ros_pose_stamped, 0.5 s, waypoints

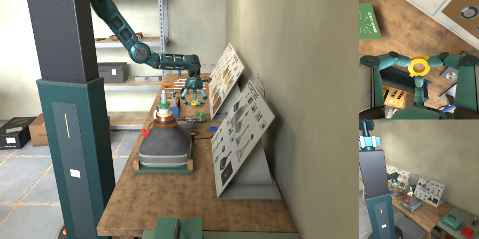R 419 -319 806, 0 0 -100, -96 -27 0, 37, tips 0 -27 136, 23 13 136, -23 13 136. Base. Camera -1086 -824 1332, 87 34 -36, 35 -93 -3
pose: {position: {x: 0.4187, y: -0.3192, z: 0.8058}, orientation: {x: 0.797, y: -0.604, z: -0.001, w: 0.002}}
gripper: {position: 0.0370}
thumb: {thumb_x: 0.0000, thumb_y: -0.0270, thumb_z: 0.1362}
index: {index_x: 0.0230, index_y: 0.0133, index_z: 0.1358}
middle: {middle_x: -0.0233, middle_y: 0.0135, middle_z: 0.1359}
base: {forward: 0.0000, left: 0.0000, turn_left: 0.000}

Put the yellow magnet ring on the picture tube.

pose: {position: {x: 0.2641, y: -0.3439, z: 0.9166}, orientation: {x: 0.655, y: -0.755, z: -0.015, w: -0.001}}
gripper: {position: 0.0223}
thumb: {thumb_x: 0.0000, thumb_y: -0.0231, thumb_z: 0.1343}
index: {index_x: 0.0182, index_y: 0.0104, index_z: 0.1331}
middle: {middle_x: -0.0184, middle_y: 0.0105, middle_z: 0.1332}
